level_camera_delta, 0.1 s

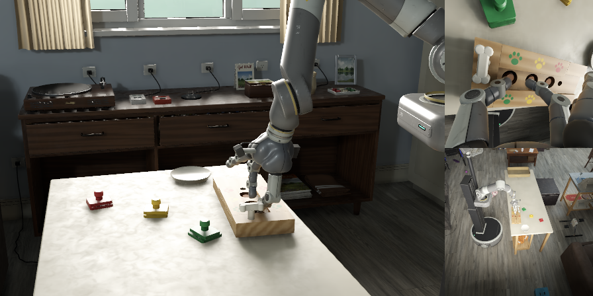R 87 500 1180, -23 95 22, -33 -29 90, 27, tips 0 -27 176, 30 124 157, 0 23 178, -30 125 157. Base. Camera 563, 0 30 95, 100 0 0

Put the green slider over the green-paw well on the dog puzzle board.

R501499487500500500499t500501500i500500501m500500500r500500500
